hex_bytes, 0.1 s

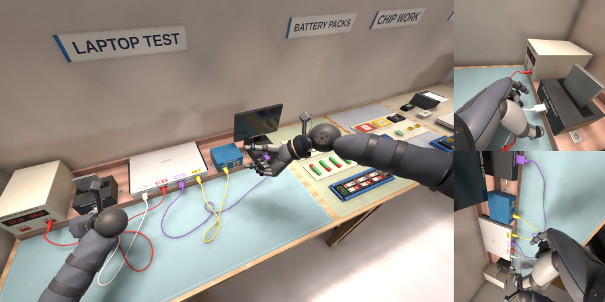R 66 413 402, -99 10 11, 12 99 11, 54, tips 16 0 124, 15 94 125, 6 44 74, -10 40 66, -21 39 59. L -447 584 297, -29 73 62, 90 -1 43, 54, tips 15 0 124, 15 -95 126, 7 -44 74, -10 -41 65, -22 -39 59. Base. Camera 1473, 0 69 72, 100 0 0

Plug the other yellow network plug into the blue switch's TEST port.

7C67FB7DC8008008006E08008008008008008008008008008008008008008008008588047558008008006DB80080080080080080080080080080080D80C800800800800800800
